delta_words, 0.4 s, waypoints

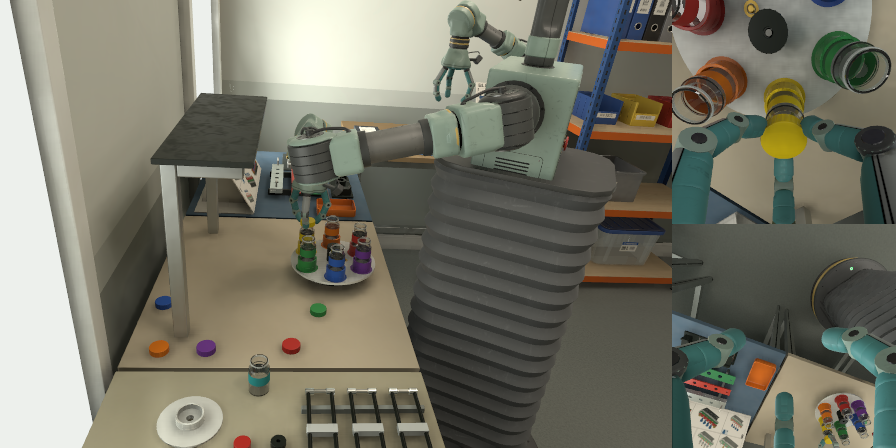R 392 317 1622, 0 100 0, -4 0 -100, 73, tips 0 -44 146, 39 22 146, -38 22 146. L -32 582 1192, -1 100 0, -12 0 -99, 32, tips 0 24 146, 21 -12 146, -20 -12 146. Base. Camera 1539, 3 44 90, 100 -7 0

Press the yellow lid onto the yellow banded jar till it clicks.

R near 1 open 1t500499500i501501500m500500500 L down 12 tipaway 0 close 15t500480490i474515485m525514486 B500500500
